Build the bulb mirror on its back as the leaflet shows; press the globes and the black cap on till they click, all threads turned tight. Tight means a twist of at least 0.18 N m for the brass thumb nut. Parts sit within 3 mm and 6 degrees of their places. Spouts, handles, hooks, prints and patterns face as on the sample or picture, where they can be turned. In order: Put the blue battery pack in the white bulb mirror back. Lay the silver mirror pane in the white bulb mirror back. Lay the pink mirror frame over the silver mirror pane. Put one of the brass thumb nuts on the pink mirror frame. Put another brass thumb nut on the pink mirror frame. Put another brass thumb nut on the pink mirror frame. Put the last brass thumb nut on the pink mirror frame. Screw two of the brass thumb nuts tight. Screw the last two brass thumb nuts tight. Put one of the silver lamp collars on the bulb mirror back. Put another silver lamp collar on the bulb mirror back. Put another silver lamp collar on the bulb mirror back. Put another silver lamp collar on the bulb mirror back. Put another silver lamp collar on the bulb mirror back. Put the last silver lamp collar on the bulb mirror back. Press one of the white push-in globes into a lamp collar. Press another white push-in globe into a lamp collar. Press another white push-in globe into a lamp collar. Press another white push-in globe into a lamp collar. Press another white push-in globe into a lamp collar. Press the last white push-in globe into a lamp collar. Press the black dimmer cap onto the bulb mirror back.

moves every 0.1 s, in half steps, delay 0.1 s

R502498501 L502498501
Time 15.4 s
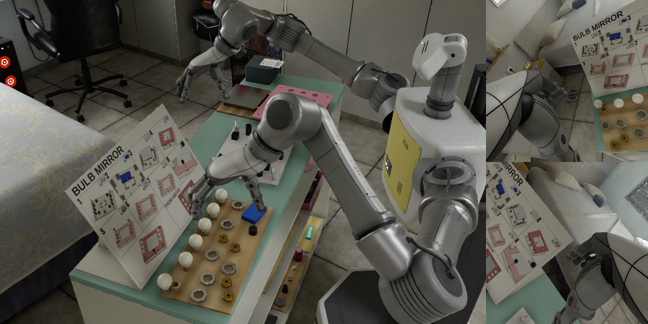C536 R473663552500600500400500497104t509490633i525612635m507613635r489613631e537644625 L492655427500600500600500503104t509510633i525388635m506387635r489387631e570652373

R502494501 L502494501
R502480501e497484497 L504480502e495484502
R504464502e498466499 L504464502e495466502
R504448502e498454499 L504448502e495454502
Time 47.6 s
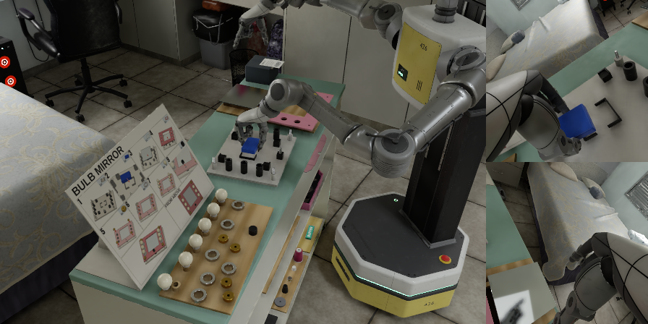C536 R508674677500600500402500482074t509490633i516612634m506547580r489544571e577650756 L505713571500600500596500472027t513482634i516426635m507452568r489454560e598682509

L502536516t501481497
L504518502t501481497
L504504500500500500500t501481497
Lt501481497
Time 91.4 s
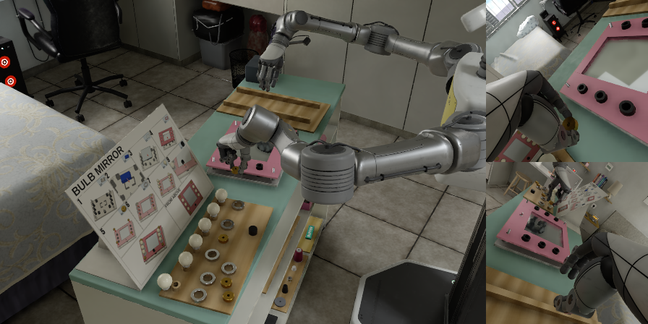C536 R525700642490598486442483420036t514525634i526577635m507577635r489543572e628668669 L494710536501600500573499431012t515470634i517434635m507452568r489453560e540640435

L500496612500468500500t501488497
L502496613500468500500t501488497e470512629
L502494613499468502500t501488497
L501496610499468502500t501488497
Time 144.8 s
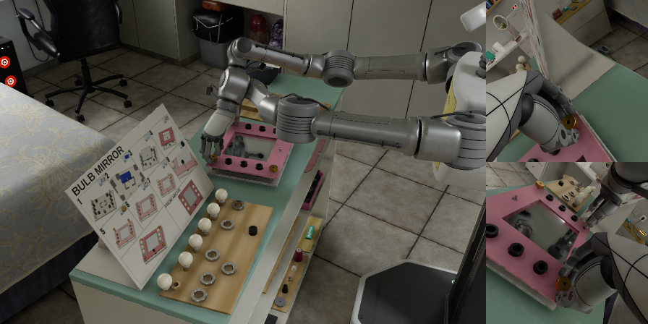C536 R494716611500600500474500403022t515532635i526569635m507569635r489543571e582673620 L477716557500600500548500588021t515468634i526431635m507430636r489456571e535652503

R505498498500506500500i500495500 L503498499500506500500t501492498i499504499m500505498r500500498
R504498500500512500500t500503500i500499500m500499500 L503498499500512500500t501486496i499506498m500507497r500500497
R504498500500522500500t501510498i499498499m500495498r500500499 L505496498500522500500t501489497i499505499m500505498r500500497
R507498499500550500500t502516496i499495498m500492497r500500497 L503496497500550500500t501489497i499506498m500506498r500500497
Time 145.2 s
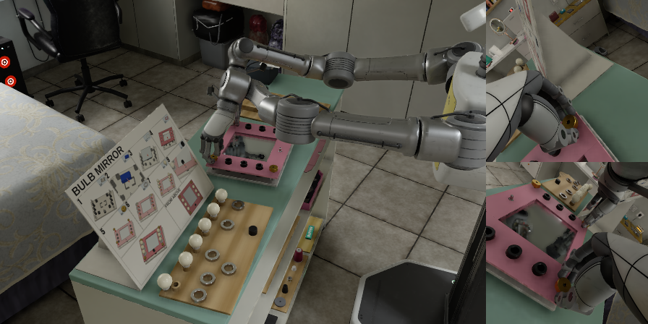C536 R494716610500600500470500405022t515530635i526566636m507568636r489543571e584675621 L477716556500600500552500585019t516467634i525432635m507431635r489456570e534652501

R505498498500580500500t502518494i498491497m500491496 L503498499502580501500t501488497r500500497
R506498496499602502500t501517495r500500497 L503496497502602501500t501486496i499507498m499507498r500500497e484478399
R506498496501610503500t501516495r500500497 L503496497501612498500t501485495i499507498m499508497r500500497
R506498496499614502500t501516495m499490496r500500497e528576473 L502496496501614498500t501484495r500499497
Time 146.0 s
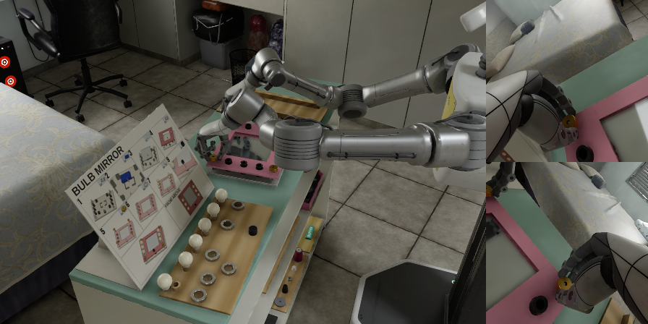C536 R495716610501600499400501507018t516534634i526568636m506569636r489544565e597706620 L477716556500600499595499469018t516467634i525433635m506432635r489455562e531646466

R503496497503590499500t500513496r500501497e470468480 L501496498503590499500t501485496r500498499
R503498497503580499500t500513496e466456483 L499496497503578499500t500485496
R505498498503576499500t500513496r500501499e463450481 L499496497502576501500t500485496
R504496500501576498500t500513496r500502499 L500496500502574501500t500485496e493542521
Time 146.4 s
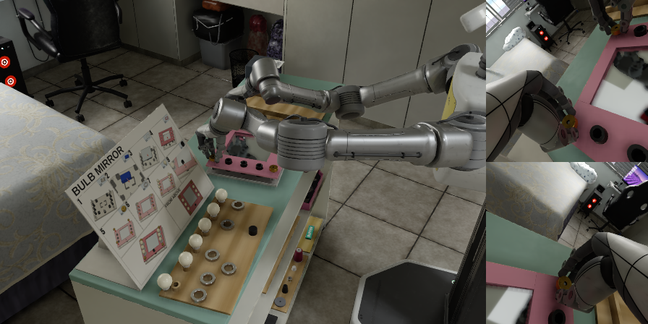C536 R494716610500600500427500568018t516534634i526568636m506569636r489545561e592701615 L477716556500600499555499416018t516466634i526433635m506432635r489453561e532641460

R503496499501576498500t500513496i498489496 L500496500500574500500t500485495e489586528
R503496497501586498500t500514496 L498496499501584498500t500484495
R503496497500600500500t500514496 L496496498501600498500t500484495
R503496497501582498500t500514496e456414417 L500496500501584498500t500485495
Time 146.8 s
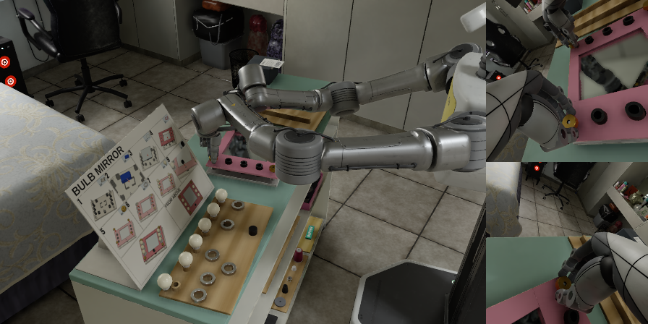C536 R494716610500600500475500597018t516534634i526568635m506568636r489547560e584693604 L477716556499600499502499400018t516466634i526432635m506432635r489453560e531653465

R506496496501542498500t500514495 L504498502501544498500t500486495i498509497
Rt500515495 Lt500486495
Rt500515495 Lt500485495
R505496498t500514496 L506496501t500487496i499506498m501506498
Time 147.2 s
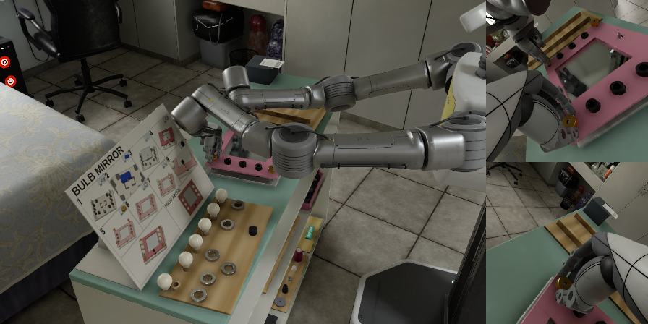C536 R494716610500600500512500599018t516533634i525567635m506568635r489547560e578683594 L476716556500600500465500406018t516466633i526433635m506432635r489453560e531657477

Rt499514496 Lt499490498i499505499m501504499
R504496500500500500500t499514496 Lt499490498
Rt499514496 Lt499490497
Rt499515495i499491497 Lt499489497
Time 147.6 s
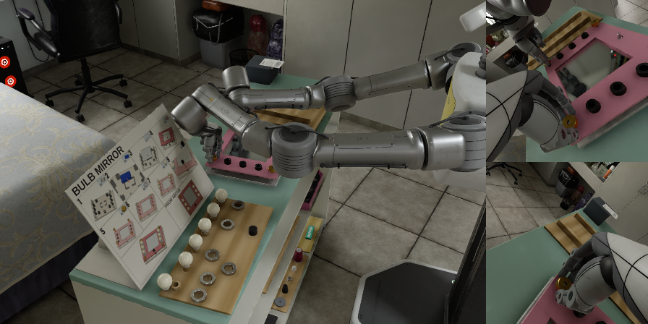C536 R494716610500600500512500599018t516533634i525567635m506568635r489547560e578683594 L476716556500600500465500406019t516467634i525433635m507432635r489453560e531657477

Rt499515495 Lt499489497
R506498501t499515495 Lt499489497
Rt499515495 Lt499489497
Rt499515495 Lt499489497
Rt499515496 Lt499489497
R504496500t499514496i498492498m500492497 Lt499490497i499505498
R504496500500498500500t499506499i499496499m500496499 L504496500500498500500t500496499i500502499m500502499
R506496496500494500500t500500499i500501500m499500500 L504496500500494500500t500501500i500499500m500499500
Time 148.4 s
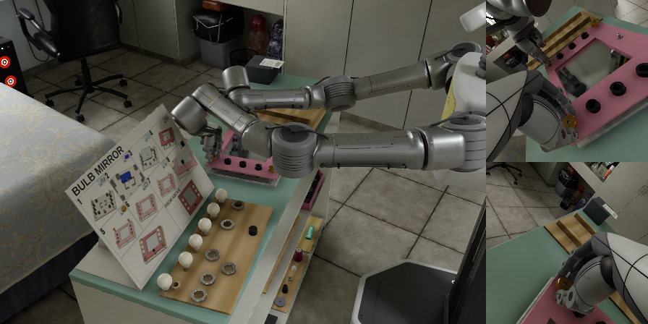C536 R494716610500600500512500599018t516533634i526567635m506567635r489547560e578683594 L476716556500600500465500406019t516467634i525433635m507432635r489453560e531657477

R506496496500466500500t500499500m500501500 L504496500499466502500
R505496498500428500500 L504496500499428502500i500499500m500499500
R506496501500408500500t500498500i500500499m501500499 L505496498502410501500t500501500i500499500m500499500e503466420
R504498500500410500500t500498500i500500499m500501499 L504496500502412501500t500502500i500498500m500498500
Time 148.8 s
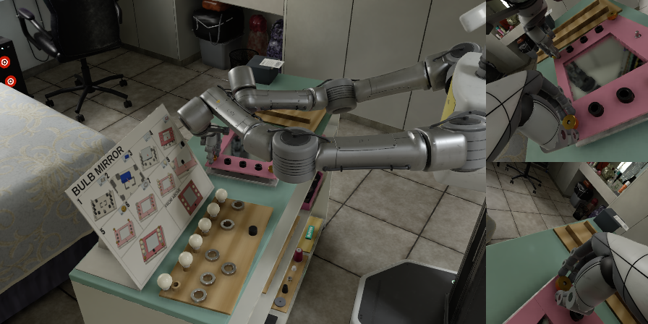C536 R494716610500600500487500599022t516532634i526570636m506570636r489547560e582690602 L476716556500600498490498401022t515469634i526431635m507430636r489453560e531655468

R504500502500416500500i500501499m500502499e540530577 L504498500502416501500i500497500m500498500
R504500502498418499500 L504498500502416501500e504486477
R504498502498418499500m500501500 L504498502504416502500i500499500
R502496501497412501500 L504498502501410503500
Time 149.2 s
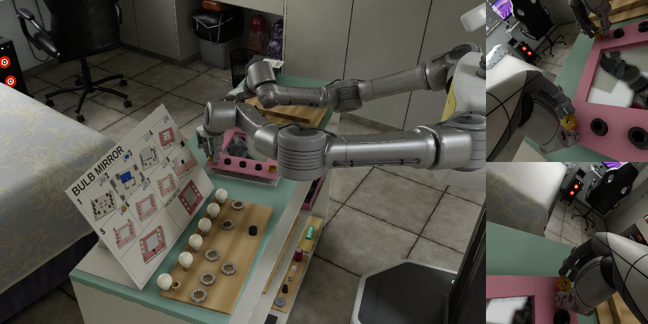C536 R495716610501600501431500572025t515530634i527571635m506572635r489547560e591697618 L477716556501600499549498413027t515470634i526428635m507427636r489453560e532647459

R504498502497404501500 L503498503501404503500
R503498503497400501500m500499500 L503498503501398503500
R502498505498398499500 L501498503499396502500e491514573
R503496503498398499500m500498500 L502498501497396501500
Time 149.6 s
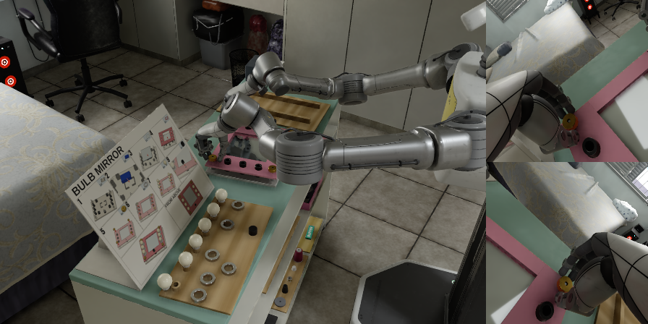C536 R495716610501600501401500513026t515530634i526571635m506572635r489547560e599697631 L477716556501600501593499463027t515471634i526428635m507427636r489453560e531651462

R503496503496398500500 L502496501497396501500
R500496504496398500500m500499500 L502496501497396501500r500501501e503512609
R499496502498398499500 L502496501497396501500
R500494500498406499500 L502496501497404501500
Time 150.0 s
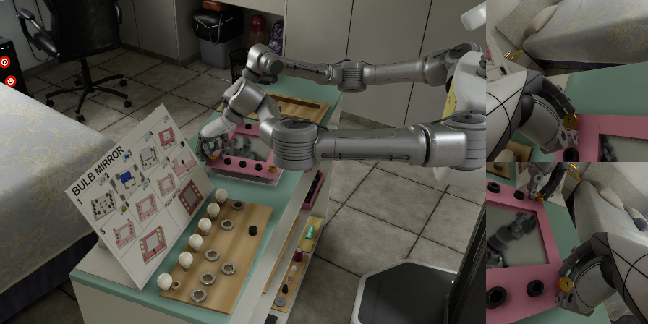C536 R495717610500600501418501442025t515530634i526571635m506571635r489547560e598688638 L477716556501600501593499536027t515471634i526428635m507427636r489453561e531653480

R501494498498420499500t500499500i500500501m500501500r500498503 L504498500497418501500r500502505
R501494498498430499500i499501501m500502500r500497507 L503498499497428501500i500499500r500501506e521508595
R503494497498452499500r500497507 L503496497497450501500t500501500r500501506
R506494496501478498500r500498507 Lr500501505
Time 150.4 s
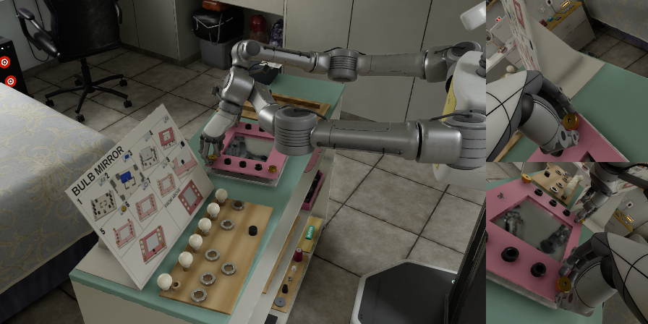C536 R494717611500600500466500406026t515529634i526572635m506572635r489545563e586673628 L477717556500600501555499583027t515471634i526428635m507427636r489456565e534656499

Rr500499505 Lr500501504
hold
hold
Lr500500501
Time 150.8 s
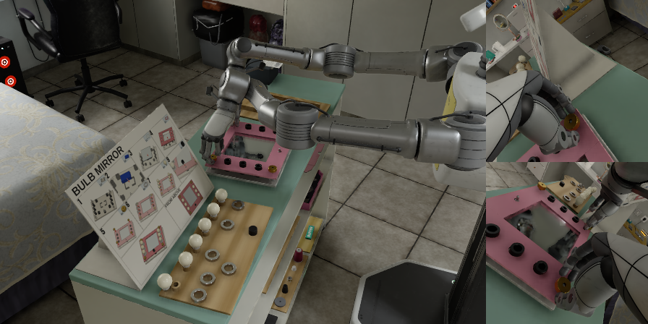C536 R494716611500600500475500403027t515529634i525572635m506573635r489543570e583668623 L477716556500600500547500588028t515471634i526427635m507427636r489456570e534655502

Rt500501501i500497500m501497500r500500501 L503500499t500498500i500503500m500504499
R506498496t500503501i500495500m501495500 L503500499t501496500i500505500m500506499
R508498497499502502500t501504501i500495500m500495500 L501502498i500505500m500506500
Rt501505500i500495500m500495500 L501500498500502500500t501496500i500501500m500505500
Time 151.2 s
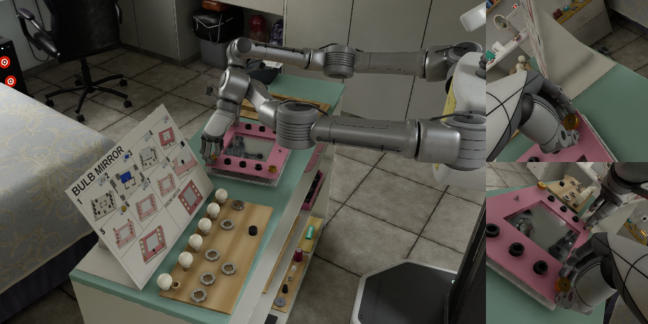C536 R494716610500600501475501403023t515530635i526569636m507569635r489543571e583668623 L477716556500600500547500588023t515469634i526430636m507431635r489456571e535656502

R507500499500504500500t500501500i500494500m500495500 L503500499500504500500t499500500i500501500m499500500
R505498498500504500500t501506499i500497499m500497499r500500499 L503498499500504500500t500493498i499504499m500502498r500500499
R505500498500508500500t501513496i499495498m500494497r500500497 L503498499500508500500t501489497i499507498m500505497r500500497
R504500500500514500500t502521494i498493497m499492496 L503498499500512500500t501489497
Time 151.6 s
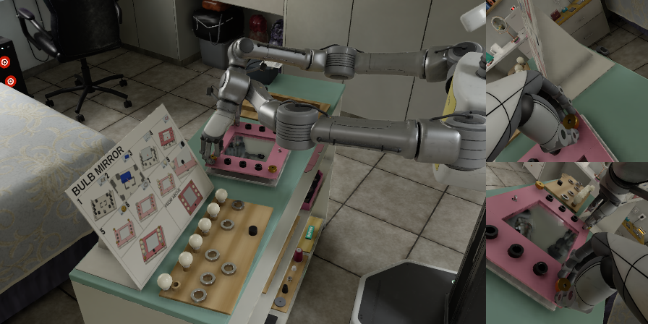C536 R494716610500600500472500404020t515531635i526566636m507568636r489543571e584670625 L476717556500600500550500587020t516468634i526431636m507432635r489456571e534656502

R504498500500530500500t502519494r500500497 L503498499500528500500t501489497i499507498m500505498r500500497
R504498500500560500500t502519494i499491497m499491496r500500497 L503498499500560500500t500490497r500500497
R505498498500588500500t502518494r500500497 L503498499501588498500t500489497m500506498r500500497e484476414
R505498498499604502500t501518494r500500497 L503498497501606498500t500488497i499507498r500500497
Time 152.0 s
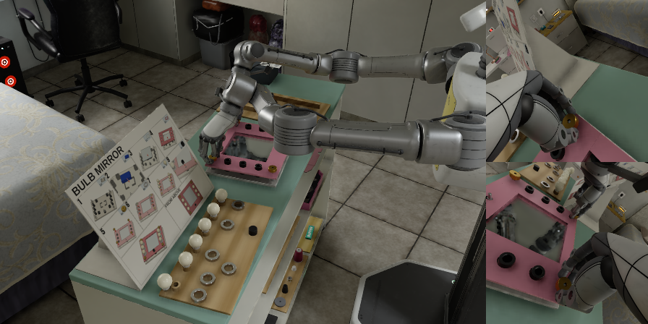C536 R495716611501600501444501417018t516533634i526567636m506568635r489543567e590678632 L476717556500600499574501567018t516467634i526432635m507433635r489456567e533655495

R506498496499612502500t501518495r500501497 L503496497503612499500t501486496i499508498m499507498r500499497
R504498495499614502500t501517495m500490496r500501497 L503498497503614499500t501485495i499509497r500499497e498492394
R504498495501616503500t501517495m500489496r500501497e503550469 L503498497503614499500t501485495m500508497r500499497
R503498497501616503500t501516495i497490497r500501497 L503498499503616499500t500486496r500499497
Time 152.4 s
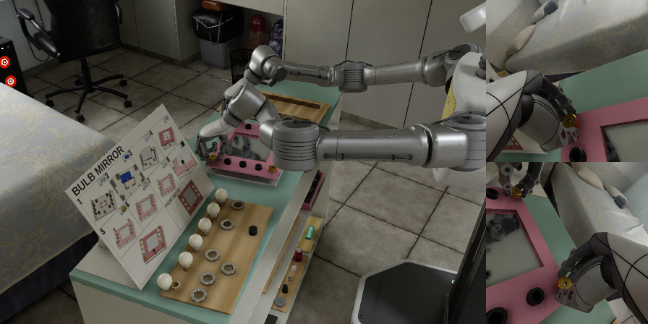C536 R495716610501600500402501482017t516534634i527567635m506568635r489544563e600691639 L476717556500600499600500494018t516466633i526432635m506433635r489455563e530650472

R503496497502614501500t501516495 L503498499503614499500t500486496
R503498497502602501500t501516495r500501499 L504498500503602499500t500486496r500499499e506480468
R503498497502588501500t501516495r500502499 L504498500503586499500t500486496r500499499e502470495
R505496498501580498500t501516495 L504498500501578498500t500486496
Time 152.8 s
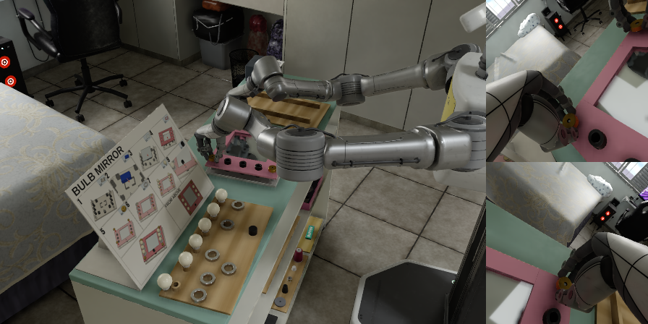C536 R494716610499600499417500556017t516534634i526567636m506568636r489545561e596697627 L476717556500600499567499426018t516466633i527432635m507433635r489454561e532647459

R504496500501578498500t501516495 L504498500501576498500t500486496
R505498498503578499500t501516495 L504496502501576498500t500486496m499508497e494558528
R503496497503582499500t501516495 L504496502501580498500t500486496e494594541
R503496497501592498500t500516495 L503496499500592500500t500486496
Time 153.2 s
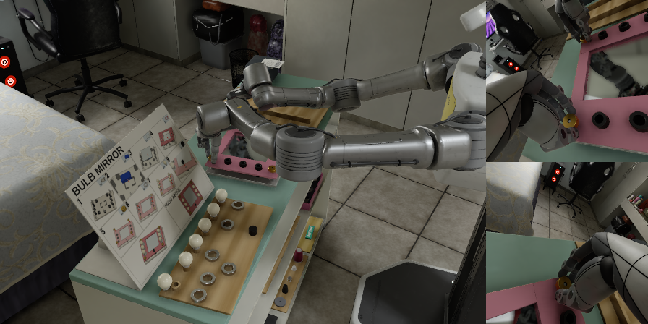C536 R494716610499600500459500591017t516534634i526567636m506568636r489547560e588695613 L476717556500600499518499402018t516466634i527432635m507433635r489454560e531648461

R503496497501596498500t500516495 L505498498500598500500t500486496
R505496498501564498500t500517495 L507498499501566498500t500486496
R508496497501526498500t500517495 Lt500486496
R508496497t500517495 L507496499497504501500t500485495
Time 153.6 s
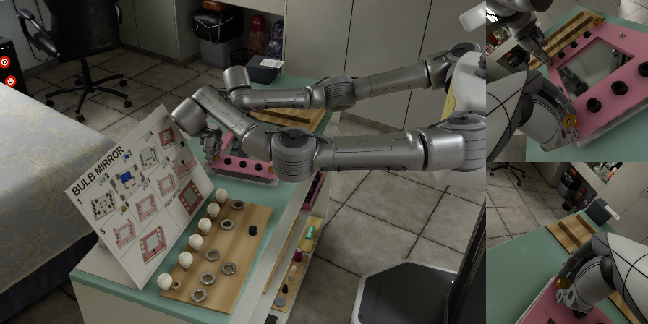C536 R494716610500600500511500599018t516534634i526567636m506568636r489547560e579684596 L476717556501600501465501406018t516466634i526432635m506433635r489454560e531659476

Rt500517495 Lt500485495i498508498
R506496501500500500500t500517495 L505496498500500500500t500485495
Rt500517495 Lt500485495
Rt500517495m500490496 Lt500485495
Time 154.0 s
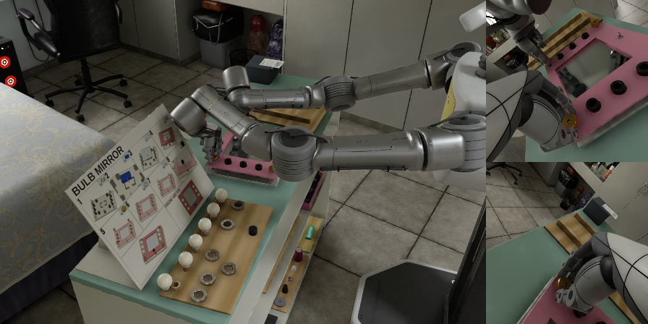C536 R494716610500600500512500599018t516533634i526566636m506567635r489547560e579683595 L476717556501600501465502406018t516466634i526432635m506433635r489454560e531659477

Rt500517495 Lt500485495
Rt500515496i499492498m500492497 Lt500488497i499507498m500506498
R505496498500498500500t500506499i499497499m500497499 L504496500499496502500t500495499i499503499m500503499
R506496496500492500500t500499500i500501500m499500500 L504496500497492503500t500501500i500499500m500499500
R506498496500462500500m500501500 L503498497497462503500
R505498498500424500500t500499500 L503498499497424503500i500499500m500499500
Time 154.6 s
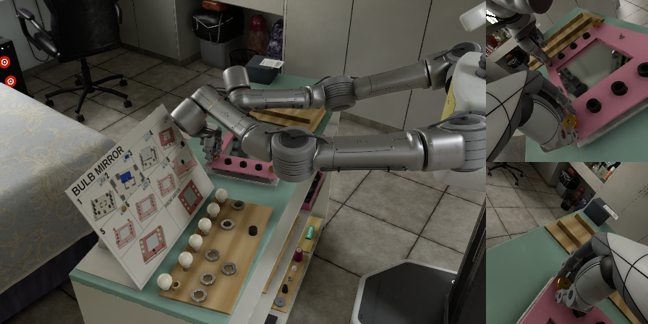C536 R494716610500600500511500599019t516533635i526567636m506568636r489547560e579684595 L476717556501600501466502406019t516467634i526432635m506433635r489454560e531659476

R506498501500408500500t500499500i499499500m501500500 L503498497499406502500t500500499i500499500m500499500
R504498500500410500500t500497499i499501499m500502499e545542586 L504496500501408503500t500502500i500498500m500498500e506462439
R502498501500412500500t499496500i499504499m500504499r500499502 L504498500501412503500i500498500m500498499
R504498502498414499500m500504499r500498506 L505498502504414502500i500498499
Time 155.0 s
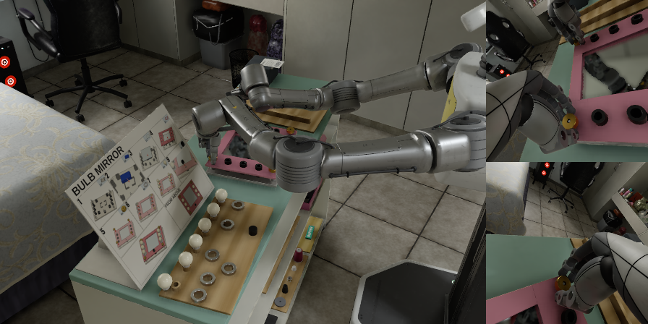C536 R495716610500600501454499589023t515531634i526571636m507571636r489547560e587695611 L476717556501600498524498403023t515469633i526429636m506430635r489454560e531654461

R504498502498414499500r500497507 L505498502504412502500i500499500
R503498503497408501500i501500500m501500500r500498507 L505498502501406503500m500499500r500501501
R503500503497402501500t500501500m500499500r500499505e538490572 L505500504501400503500t500501500r500502505e495552535
R504498506497398501500i500499500r500500504 L505498504501398503500m501499501r500502508
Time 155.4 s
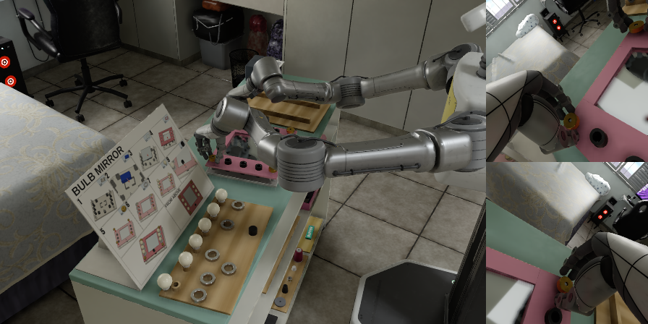C536 R495716609501600501410500543030t515528635i525574635m507574635r489544567e596698626 L476717555501600499577499437026t515470634i526427635m506429634r489454560e532653458

R502496505498398499500m500499500 L503500503499398502500r500502508
R502496505498398499500 L503498503499396502500r500501506e495514594
R501496503496398500500 L505498504499396502500e498506607
R501496503496398500500 L504496502497396503500r500500502e504498612
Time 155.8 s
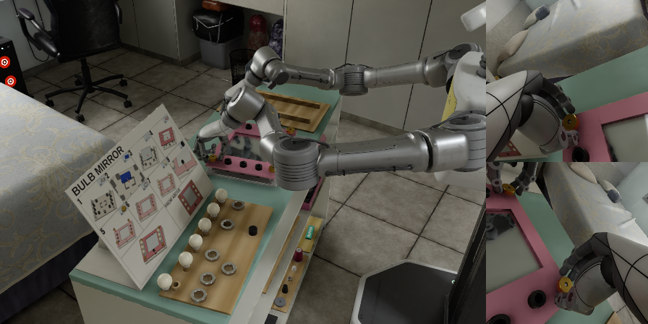C536 R495717610501600502402501480028t515529635i525573635m507573635r489544571e600692638 L476717556501600501600499496027t515471634i526427636m507428635r489457568e531660471

R499494502496398498500 L504496502497398503500
R500494500498408499500 L502496501497410501500
R499494497498420499500 L502498501497420501500e521492599
R502496496498434499500 L503496499497434501500e520476592
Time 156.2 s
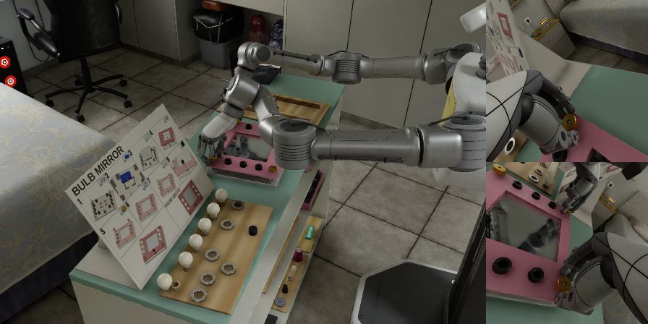C536 R495717611500600501447501415028t515529635i525573635m507573635r489544571e592679634 L476717556501600501572499570027t515471634i526427636m507428635r489457571e532662492

R506494496500462500500 L504494500499462502500
L503496499499486502500
L503498499
hold
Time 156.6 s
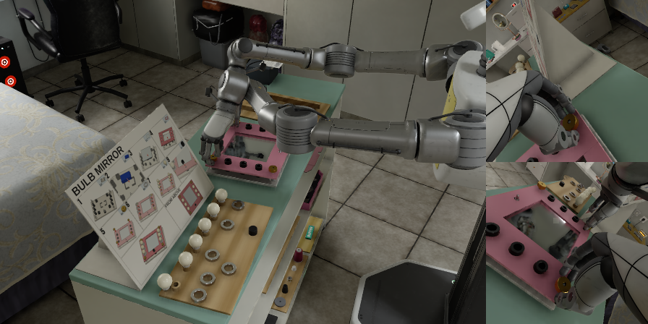C536 R495716610500600500475500403028t515529635i525573635m507573635r489544571e584669625 L477717556500600500547500588027t515471634i526427636m507428635r489457571e535658502

hold
hold
hold
L502496496
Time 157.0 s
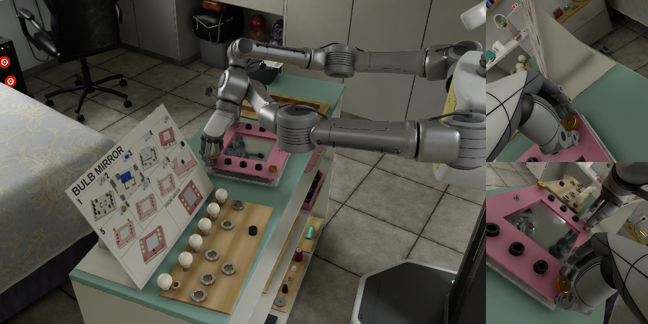C536 R494716610500600500475500403028t515529635i525573635m507573635r489544571e584669625 L476717556500600500547500588027t515471634i526427636m507428635r489457571e535658502

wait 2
L503498499
Rt500502500 Lt500501501i499502500m500501500
Rt501505500i500496500m500496500 Lt500497501i499505500m500505500
Rt501506500i500495500 L503498499500502500500i500506500
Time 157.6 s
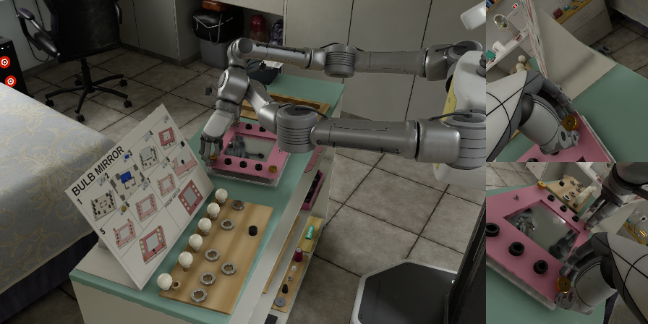C536 R494716610500600500475500403027t515530635i525573635m507573635r489544571e584669625 L476716556500600500547500588027t515471634i526428636m507428635r489457571e535658502

R505498498500502500500t501506500i500495500m500495500 Lt501494500i500506500m500505500
Rt500500499i500495500m500495500 L503498497500502500500t500498500i500506500m500501500
R503498497500504500500t501503499i500499500m500499500 L503498497500504500500t501494498i499503499m500503499
R505498498500504500500t501510497i500496498m500497498r500500499 L503498499500506500500t501487496i499505497m500506497r500499498
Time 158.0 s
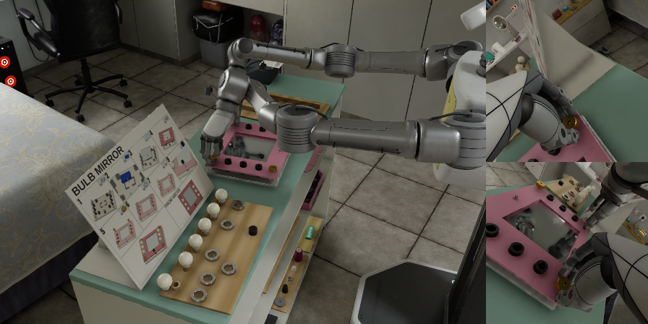C536 R494716610500600500474500403021t515531635i526568636m507568636r489544571e584669625 L476716556500600500548500588021t515469635i526433636m507432636r489457571e535658502

R505498498500510500500t502518495i499494497m500496497r500500497 L503498499500510500500t502483495i499506497m499507497r500500497
R505496498500516500500t502521494i499492497m499493497 L503498497500516500500t501486496i499506498m499505498r500500497
R505496498500542500500t502519494r500500497 L503496497502540501500t501487497r500500497e489492462
R505496498500574500500t502519495r500500497e553572557 L503496497502572501500t501487497m500506498r500500497
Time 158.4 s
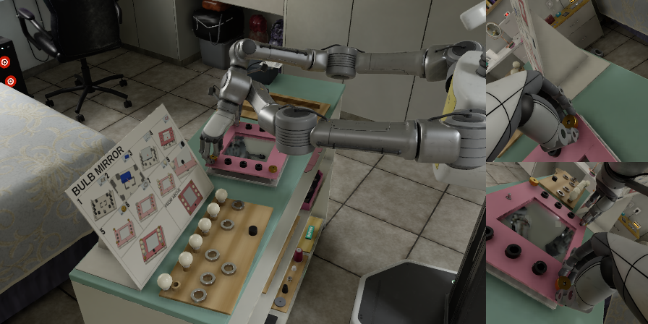C536 R494717611500600500467501406018t516533634i526568635m507568635r489544569e586671628 L476717556500600500554500584018t516467634i526433635m506432635r489456568e534658500

R506496496499596502500t502518495i498491498m500494498r500500497 L503498497500596500500t501485496i499507498m500507497r500500497e484478405
R506496496499608502500t502518495r500500497 L502498495500608500500t501484495i499508498m500508497r500500497
R505496494499612502500t501517494r500501497 L502496495501614498500t501483495r500499497
R503498493499614502500t501517495m500492497r500501497e516556483 L502498495501616498500t501483495r500499497
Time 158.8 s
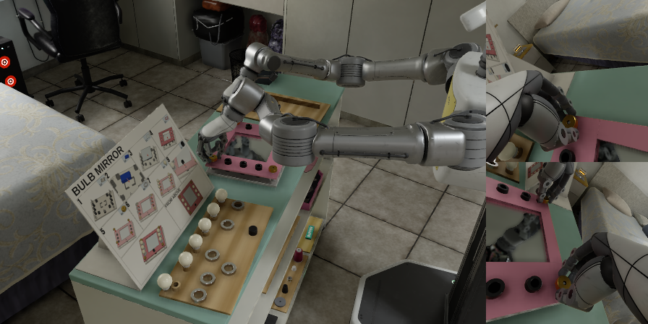C536 R495716611501600500412501452018t516535634i526569636m506568635r489544565e598686639 L476717556500600499596501527018t516467634i526433635m506433635r489456564e531654481

R502498495501616503500t501517495r500501497 L502498495503616499500t501483494i498508497
R501496494502616501500t501516495e490524465 L502498495503618499500t501483494r500499498e508488424
R501496494502610501500t501517495r500501498e461516430 L500498496503610499500t501484495
R500496496502598501500t501517495i498490497 L500498496503598499500t500484495m500509496r500499499e504472476
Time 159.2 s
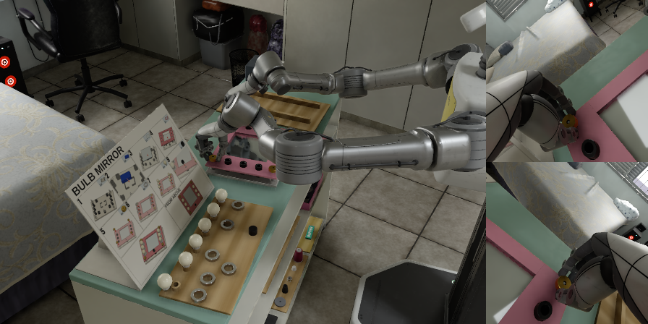C536 R495716610500600499405500531018t516535634i526569636m506568635r489545561e599694635 L477717556500600499585499447018t516466634i526433635m506432635r489455561e531651462

R502496496503588499500t501517495m500493497r500501499 L500496496503588499500t500484495r499499499
R502496496503582499500t501517494 L500496496502582501500t500484495
R501496498503580499500t501517494 L499496497502578501500t500484495
R501496498503580499500t501517494 L498496499500580500500t500484495e493560539
